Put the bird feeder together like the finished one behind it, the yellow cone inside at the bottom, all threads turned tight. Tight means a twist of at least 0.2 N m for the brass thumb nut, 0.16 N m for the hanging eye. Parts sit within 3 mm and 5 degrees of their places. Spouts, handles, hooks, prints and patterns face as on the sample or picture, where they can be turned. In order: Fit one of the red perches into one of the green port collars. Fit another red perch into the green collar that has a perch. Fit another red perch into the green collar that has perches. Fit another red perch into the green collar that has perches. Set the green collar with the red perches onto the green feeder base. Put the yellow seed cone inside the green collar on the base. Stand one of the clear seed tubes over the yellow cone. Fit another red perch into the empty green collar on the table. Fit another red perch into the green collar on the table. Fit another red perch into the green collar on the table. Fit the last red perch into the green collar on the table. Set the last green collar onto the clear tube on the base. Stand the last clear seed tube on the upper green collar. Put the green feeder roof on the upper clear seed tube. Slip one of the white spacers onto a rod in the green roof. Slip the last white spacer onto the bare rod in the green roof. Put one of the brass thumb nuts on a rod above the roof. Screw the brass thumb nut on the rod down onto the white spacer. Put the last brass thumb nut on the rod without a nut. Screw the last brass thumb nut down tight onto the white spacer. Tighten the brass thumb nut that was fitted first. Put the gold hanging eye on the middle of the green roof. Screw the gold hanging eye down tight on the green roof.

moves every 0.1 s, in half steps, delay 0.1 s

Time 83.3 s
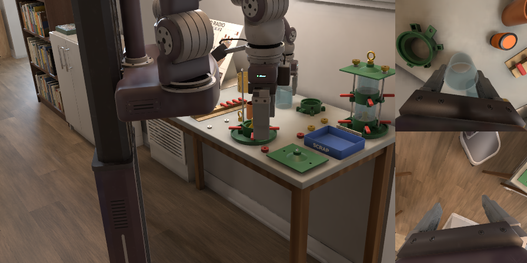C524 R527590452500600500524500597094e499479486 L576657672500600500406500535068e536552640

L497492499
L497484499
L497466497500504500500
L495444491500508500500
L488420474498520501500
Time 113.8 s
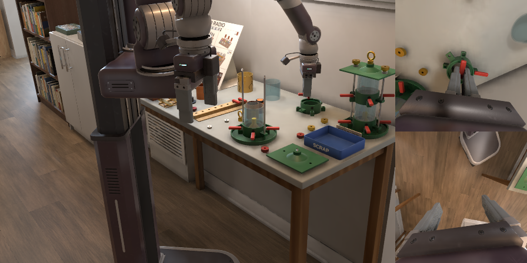C524 R495590474500600500549500587094e477481516 L594654657500600499510501599011e551543644

hold
hold
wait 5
L487498500
L475498501
L467500502502500499500
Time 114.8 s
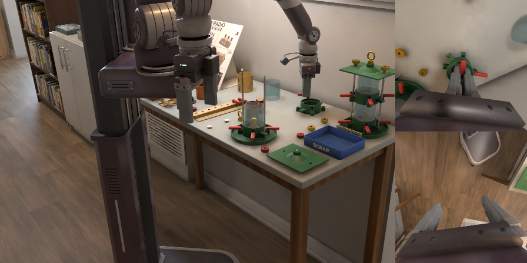C524 R495590474500600500549500587094e477481516 L593654657500600499510501599011e551543644

L467500502
L470500503
L474500504
L482502502
L487504500
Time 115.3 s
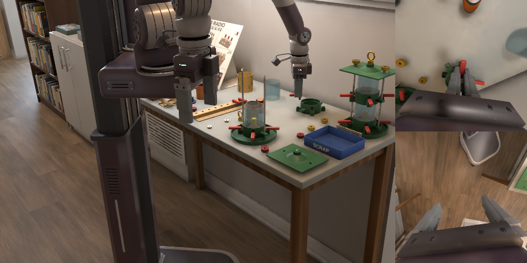C524 R495590474500600500549500587094e477481516 L586654658500600500510500599011e548540645

L492512500
L496520499501500497500
L500526500
L500526500
L498520501
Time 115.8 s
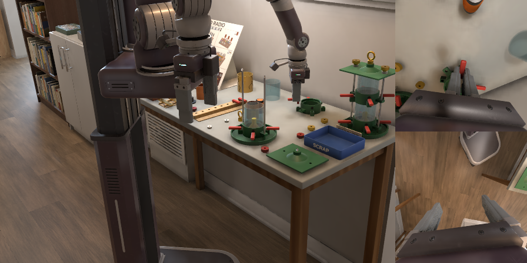C524 R495590474500600500549500587094e477481516 L585660658501600501510499599011e548543645

L498512501
L498508501
L497508499
L499506498
hold
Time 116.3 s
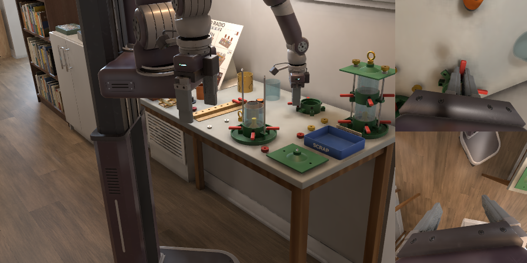C524 R495590474500600500549500587094e477481516 L585663658501600501510499599011e549546645

hold
L498512501
L498522501
L497522499
L497518499
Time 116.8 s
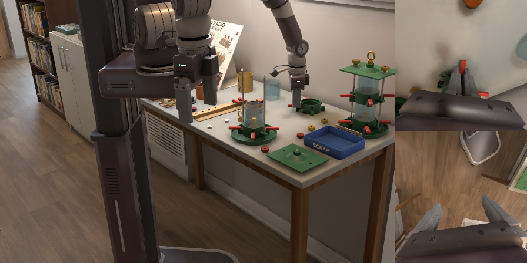C524 R495590474500600500549500587094e477481516 L585665658501600501510499599011e550548645

hold
hold
hold
L498506501499500503510
L497500499
L500492500
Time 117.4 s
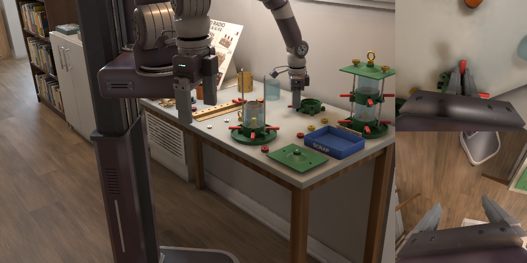C524 R495590474500600500549500587094e477481516 L584666658501600501510499599021e550549645

L498480501
L494464500499504498500
L488444502499508498500
L469426510500520500500
L444420515501532502500
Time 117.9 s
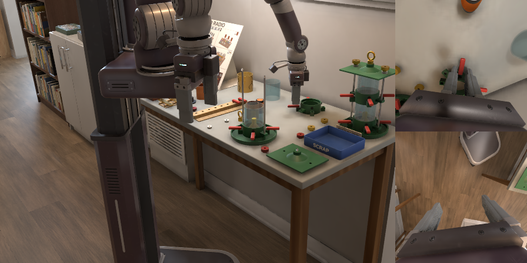C524 R495590474500600500549500587094e477481516 L584659658501600500513500599021e548542645

L418434526501542502500
L395454533499548503500e433444519
Re500502500 L378476538499552503500e431460526
L372492540501552502500
L372504540501552504500
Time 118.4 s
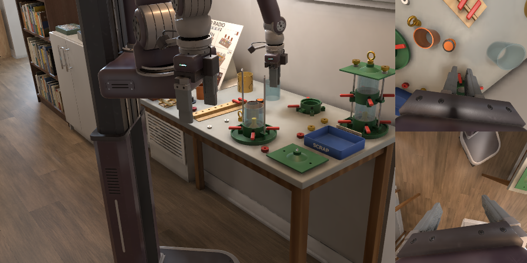C524 R495590474500600500549500587094e477481516 L562645665501600500550500587021e533525650

L376514539501552504500
L392532531501548504500
L413548525501540504500
L445556517501528502500
L470552511503518501500
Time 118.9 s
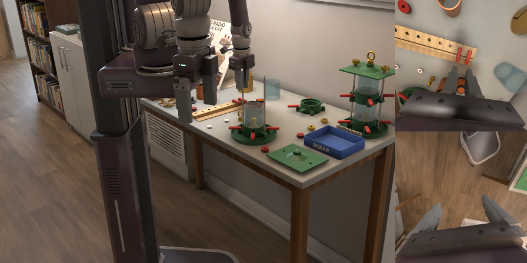C524 R495590474500600500549500587094e477481516 L533651674500600500582500558021e520526660

L487540504
L496524501
L500512500500500500500
L500506500
hold
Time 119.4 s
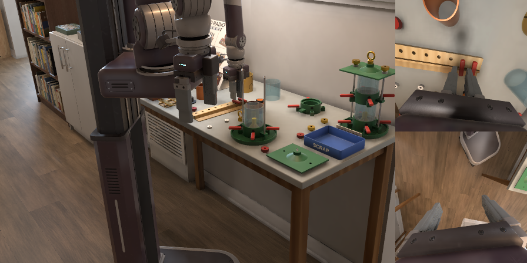C524 R495590474500600500549500587094e477481516 L529660676499600500586501551021e520534665

hold
hold
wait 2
L502500499
hold
hold
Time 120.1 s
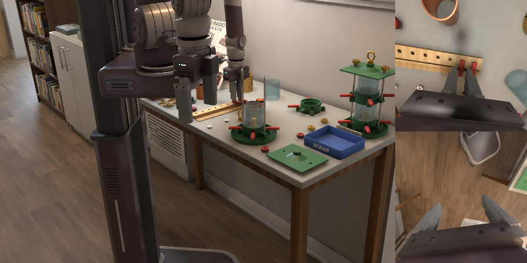C524 R495590474500600500549500587094e477481516 L529661676499600500586501551021e520535665

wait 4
Re497508509 L495500504500496500500
L490502509500494500500
L491504511499494498500
L494506508
L497516503500498500500
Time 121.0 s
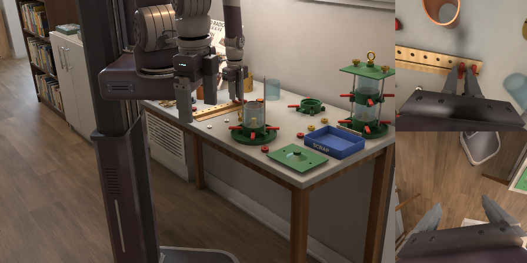C524 R495590474500600500549500587094e477482518 L528661678500600500584500554021e519535666

L498522501
L500516500
L500508500
hold
hold
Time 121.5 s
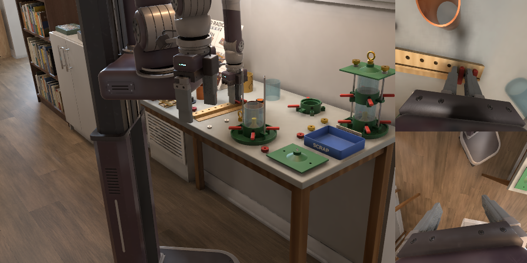C524 R495590474500600500549500587094e477482518 L528665678500600500584500555021e520539668

hold
L500500500500500500479
hold
hold
hold
